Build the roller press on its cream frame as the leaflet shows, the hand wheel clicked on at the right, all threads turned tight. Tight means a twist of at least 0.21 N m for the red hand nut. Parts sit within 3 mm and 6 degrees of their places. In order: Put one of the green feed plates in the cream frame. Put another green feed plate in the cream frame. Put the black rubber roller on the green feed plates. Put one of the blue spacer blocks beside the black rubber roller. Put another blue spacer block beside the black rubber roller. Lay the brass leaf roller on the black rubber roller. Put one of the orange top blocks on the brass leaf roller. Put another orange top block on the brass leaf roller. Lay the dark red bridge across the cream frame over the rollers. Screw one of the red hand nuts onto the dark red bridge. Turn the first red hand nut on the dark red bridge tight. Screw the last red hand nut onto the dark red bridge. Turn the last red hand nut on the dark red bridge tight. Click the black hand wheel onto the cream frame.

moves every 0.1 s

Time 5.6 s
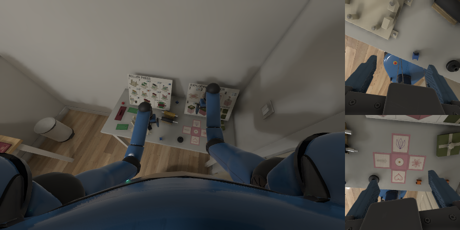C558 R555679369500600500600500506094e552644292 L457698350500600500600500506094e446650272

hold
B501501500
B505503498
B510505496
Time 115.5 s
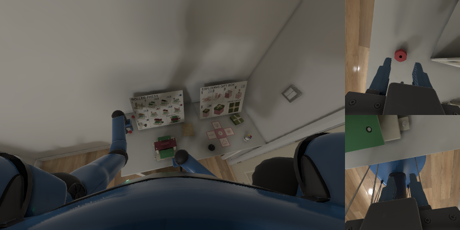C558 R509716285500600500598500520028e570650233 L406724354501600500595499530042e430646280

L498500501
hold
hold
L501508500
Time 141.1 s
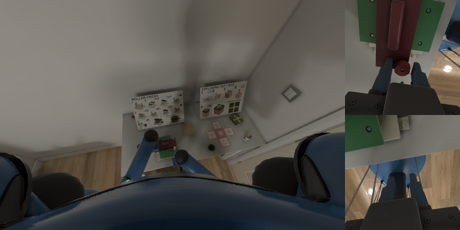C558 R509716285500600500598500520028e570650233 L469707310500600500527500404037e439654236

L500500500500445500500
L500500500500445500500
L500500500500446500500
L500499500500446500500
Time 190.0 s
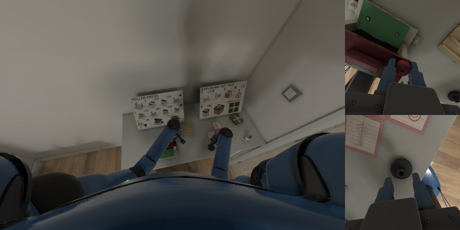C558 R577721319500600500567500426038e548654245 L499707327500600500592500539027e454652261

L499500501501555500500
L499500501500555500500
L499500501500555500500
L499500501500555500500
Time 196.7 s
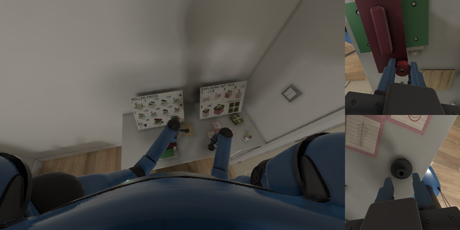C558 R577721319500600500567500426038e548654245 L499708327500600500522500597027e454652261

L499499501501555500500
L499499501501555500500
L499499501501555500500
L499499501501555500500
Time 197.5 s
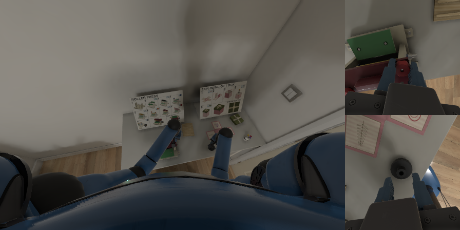C558 R577721319500600500567500426038e548654245 L499708327500600500595500468027e454652261

L499499501500555500500
L500499501500555500500
L500499501500555500500
L500499501500555500500
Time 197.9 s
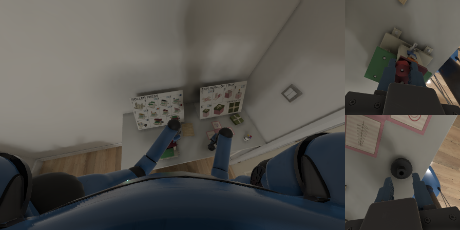C558 R577721319500600500567500426038e548654245 L500708327500600501540501408027e454652261

L500499501500555500500
L500499501500555500500
L500499501499554500500
L500499500499554500500
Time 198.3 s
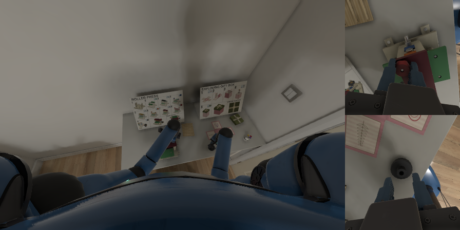C558 R577721319500600500567500426038e548654245 L500708327500600501458501409027e454652261

L500499500500555500500
L499499500500555501500
L499499500500554501500
L499499500500554501500
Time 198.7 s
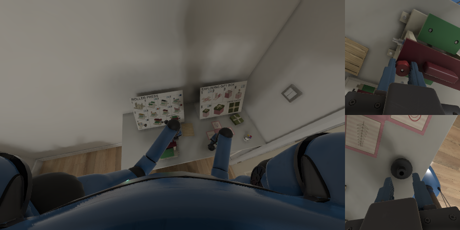C558 R577721319500600500567500426038e548654245 L499708327500600500405501470027e454652260

L499499500500555501500
L499499500500551501510
L499499500500531501500
L499499500500511501500
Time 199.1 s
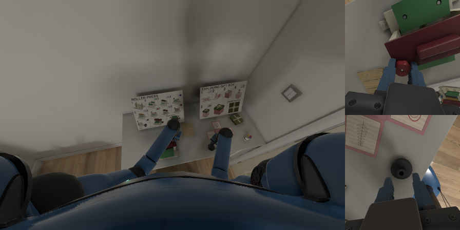C558 R577721319500600500567500426038e548654245 L499708327501600500407501537027e454652261

hold
hold
hold
hold
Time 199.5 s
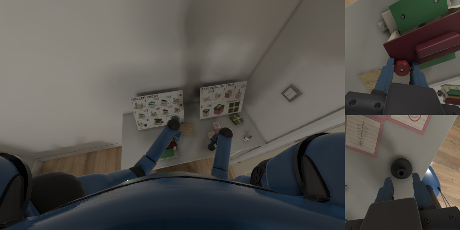C558 R577721319500600500567500426038e548654245 L499708327500600500408500539037e454652261

L500500500
L500500500500496500500
L500500500500479500500
L500500500500460500500
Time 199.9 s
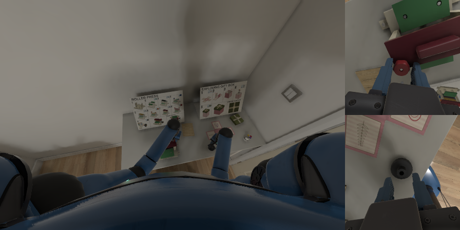C558 R577721319500600500567500426038e548654245 L499708327500600500403500525037e454652261

L500500500500452500500
L500500499500451500500
L500500499500451500500
L500500500500451500500
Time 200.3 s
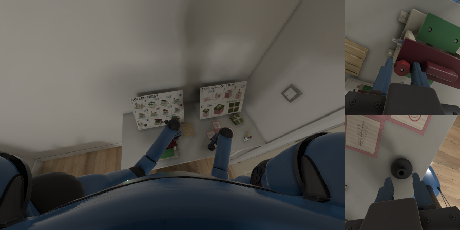C558 R577721319500600500567500426038e548654245 L499708327500600500412500453037e454652261

L500500500500450500500
L500499500500450500500
L500499500500451500500
L500500500500451500500
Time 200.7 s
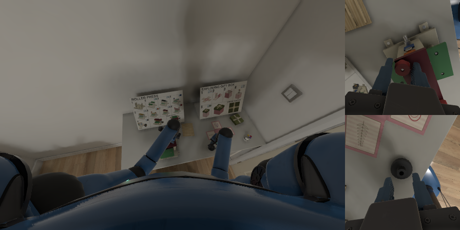C558 R577721319500600500567500426038e548654245 L499708327500600500468500405037e454652261

L500500500500451500500
L500500500500451500500
L500500500500450500500
L500500500500451500500
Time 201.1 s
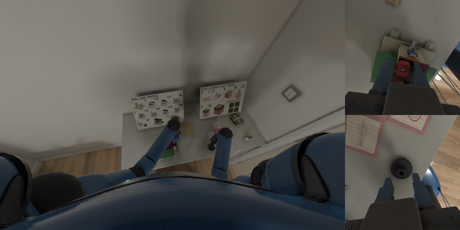C558 R577721319500600500567500426038e548654245 L499708327500600500542500409037e454652261

L500499499500451500500
L500499499500451500500
L500500500500450500500
L500500500500454500500
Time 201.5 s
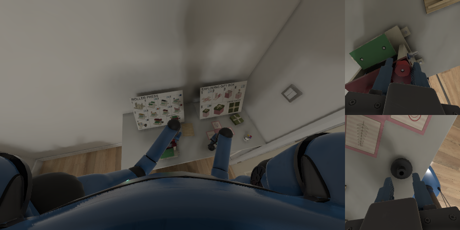C558 R577721319500600500567500426038e548654245 L499708327500600500593500463037e454652261

L500500500500472500500
hold
L500500500500499499500
L500499500500500499463
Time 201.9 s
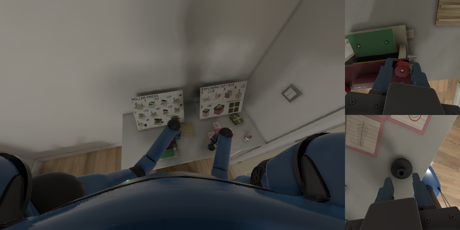C558 R577721319500600500567500426038e548654245 L499708327500600500599500488037e454652261

L500499500500500500500
L500500500
hold
hold
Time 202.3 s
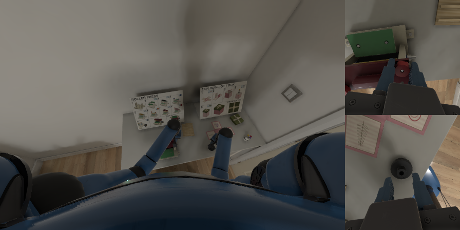C558 R577721319500600500567500426038e548654245 L500708327500600500599500488028e454652261

hold
L499500500500503500500
L499500500500521500500
L499500500500539500500
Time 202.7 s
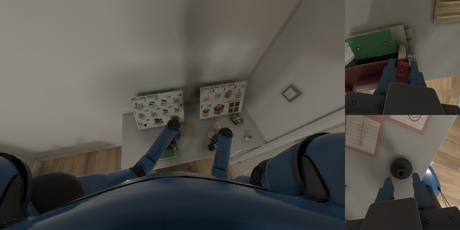C558 R577721319500600500567500426038e548654245 L499708327500600500597500474027e454652261

L499500500500547500500
L499500500500549500500
L499500500500549500500
L499500500500549500500
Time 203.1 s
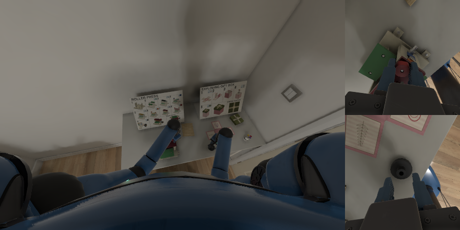C558 R577721319500600500567500426038e548654245 L500708327500600500555500416027e454652261

L499500500500549500500
L499500500500545500500
L499500500500528500500
L498500501501510500500
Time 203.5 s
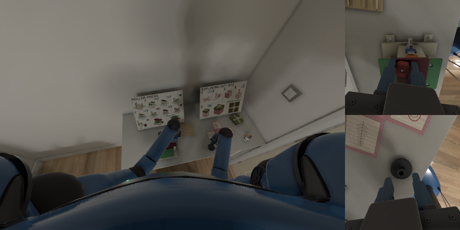C558 R577721319500600500567500426038e548654245 L500708327500600500497500400027e454652261

hold
hold
L498500501500516500500
L499500501500533500500
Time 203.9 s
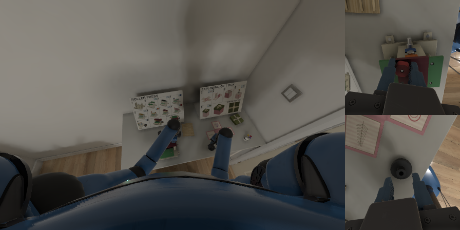C558 R577721319500600500567500426038e548654245 L499708327500600500486500401027e454652261

L499500501501538500500
L499500501501538500500
L498500501501538500500
L499500501501539500500
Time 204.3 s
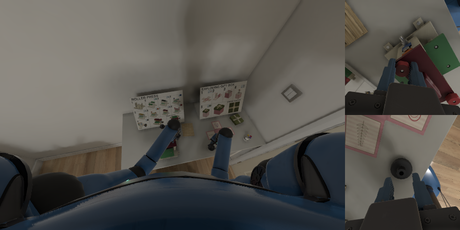C558 R577721319500600500567500426038e548654245 L500708327500600500434500425027e454652261

L499500501501539500500
L499500501500538500500
L500500500500489500500
hold
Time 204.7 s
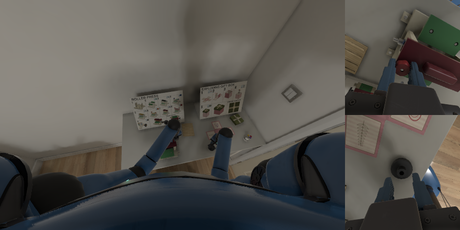C558 R577721319500600500567500426038e548654245 L500708327500600500416500446027e454652261

hold
hold
L500500499500499500500
L500500499500506500500
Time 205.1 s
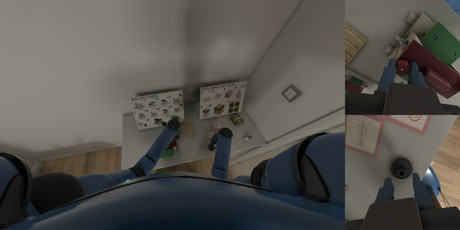C558 R577721319500600500567500426038e548654245 L500708327500600500420500439027e454652261

L500500499500522500500
L500500499500537500500
L500500499500543500500
L500500499500537500500
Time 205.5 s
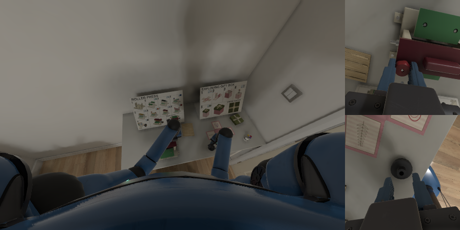C558 R577721319500600500567500426038e548654245 L499708327500600500401500486027e454652261

L500500499500521500500
hold
L500500500
hold
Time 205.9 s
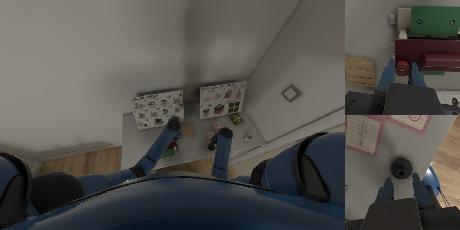C558 R577721319500600500567500426038e548654245 L500708326500600500400500496027e454652261

R500503500
R499510501 L500500500500501500500
R499516501
R499518501
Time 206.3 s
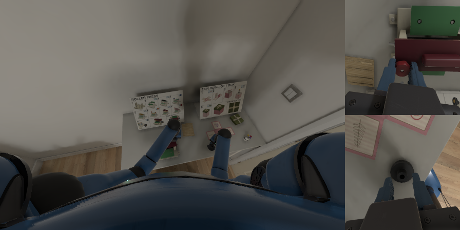C558 R577726319500600500567500426038e548654245 L500708326500600500400500497027e454652261

R500517501
R500515501
R500512500
hold
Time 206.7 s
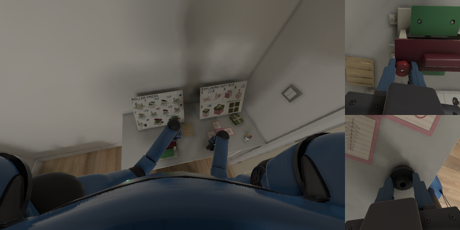C558 R577732319500600500567500426038e549654247 L500708326500600500400500497027e454652261

R500501500
hold
R500500500500499500462 L500500500500500500510
hold
R500499500500500500500
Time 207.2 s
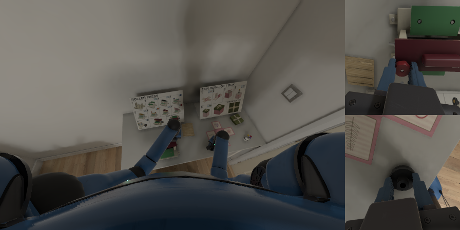C558 R577732320500600500568500427038e549654247 L500708327500600500400500497027e454652261

hold
hold
hold
hold
hold
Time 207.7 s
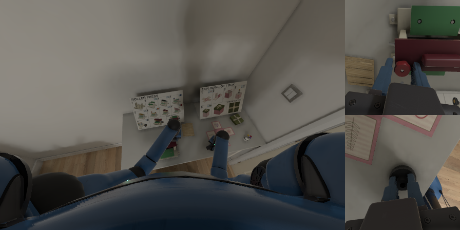C558 R577732320500600500568500426020e549654247 L500708327500600500400500497037e454652261

L500491500
L500482500500497499531
L499477500500488498500
L498477499499478496500
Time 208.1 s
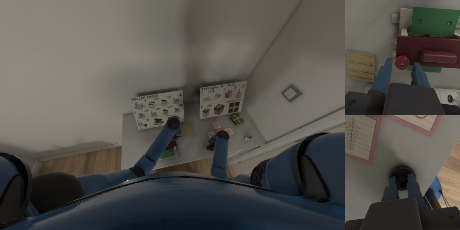C558 R577732320500600500568500426020e549654247 L499701327502600500401502488045e454652261

L498484498498467493500
L497492498497458491500
L496496499495454491500
L496497498493452490500
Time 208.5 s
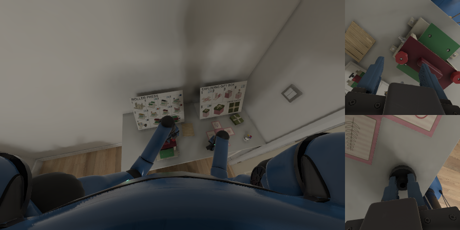C558 R577732320500600500568500426020e549654247 L498696326514599500425511434068e451653258

L497497498492452490500
L497497498490452490500
L497496499488452490500
R500499500 L496496498486453490500
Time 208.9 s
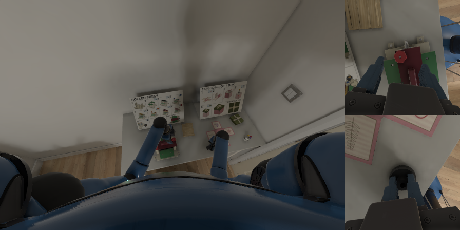C558 R577732320500600500568500426020e549654247 L497695325529596501491504400068e447654253

R498492500 L497496498484454490500
R493483500500498502500 L496497498482455489500
R479478500500493508500 L496496498481456489500
R464476501500488513500 L496496498480456490500
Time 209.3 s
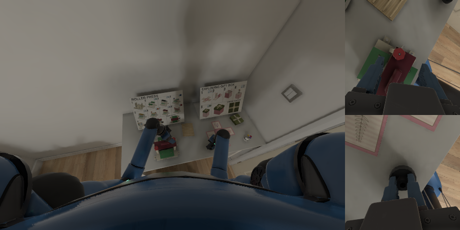C558 R572726320495600500571504430020e548654245 L495693324543590502555475420068e444654249

R451475501501484517500 L496496498478457490500
R443475502502482521500 L497496498476458489500
R440474502504481523500 L497496498474458489500
R440473502505481523500 L496496498473459489500
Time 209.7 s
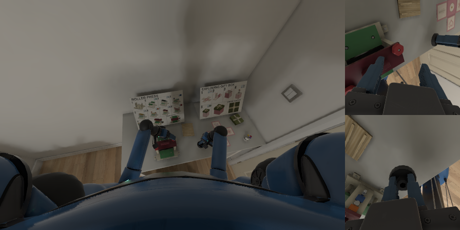C558 R549715321467594499582528451020e549654244 L494692324556583502582445483068e443654245

R440473502507482523500 L496495498472461489500
R440471502509483523500 L496495498470462488500
R440471501510484523500 L496496498469463488500
R442472502511485523500 L496496498467465489500
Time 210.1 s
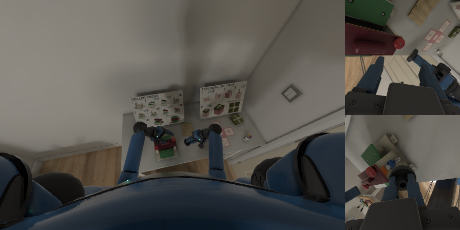C558 R522703321439579497577559478020e549654244 L492690323568573504560441555068e442654242

R447473502511487521500 L496495498465466489500
R454476502510489518500 L496495498465467489500
R466482502508492514500 L496496498467471489500
R478489501505495510500 L497496499471476490500
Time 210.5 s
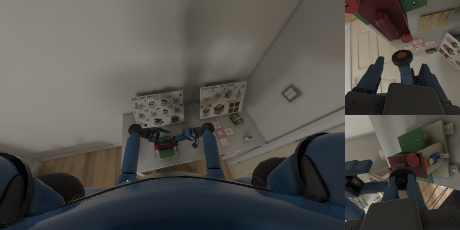C558 R503693322421561495561579500020e550654245 L490688322578562504514477596068e442654240

R489494500503498505500 L498497499478483493500
L499498499486490496500
L499499499493495498500
hold
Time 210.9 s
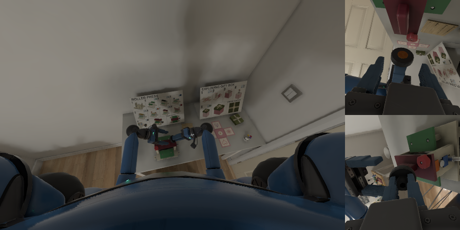C558 R500691322418558495558582503020e550654245 L489687322582557504495500600068e443654239

hold
hold
L506503500
L511507500
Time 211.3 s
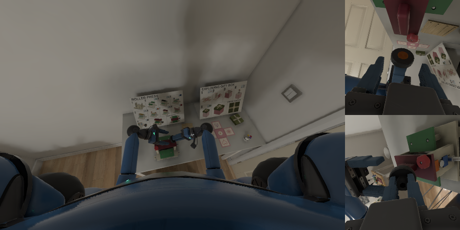C558 R500691322418558496558582503020e550654245 L491688322582557504495501600068e443654239

R500500500 L515510501
L516510501501499500500
L514510501
L512508500
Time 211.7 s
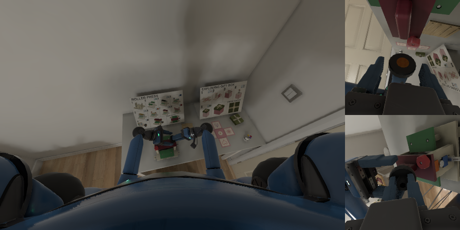C558 R500691322418558496558582503020e550654245 L497692322582557505494500600068e442654239

L510507500
L509506501
L505503501
hold
